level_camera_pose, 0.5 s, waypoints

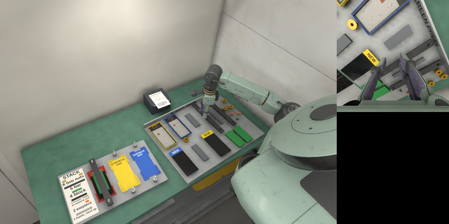R 225 922 863, -1 100 0, 2 0 100, 34. Base. Camera 1021, 3 73 68, 100 -4 0
R556731466499600500502500600034 B500500500

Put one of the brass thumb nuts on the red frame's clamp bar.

R591736492500600500473500596034
